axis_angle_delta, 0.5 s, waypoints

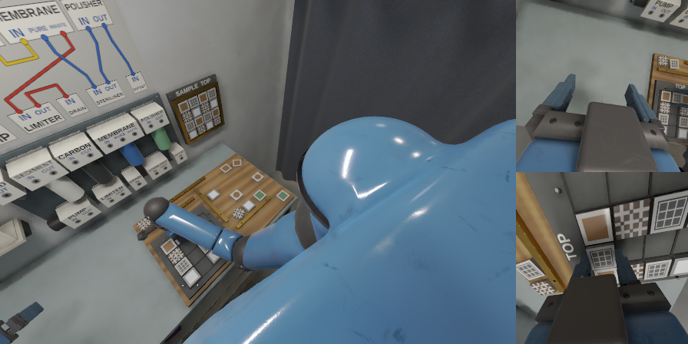R 514 -51 56, 0 0 -100, -100 1 0, 47. L 491 330 267, 60 0 -80, 0 -100 0, 94. Base. Camera 82 -56 820, 43 -46 -77, -73 -68 0

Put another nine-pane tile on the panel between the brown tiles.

right position: 0.0 -0.1 -0.6; rotation: 0.10 -0.99 -0.06 0.1; gripper: 6.2
left position: 0.0 0.0 0.0
base: 0.0 0.0 0.0
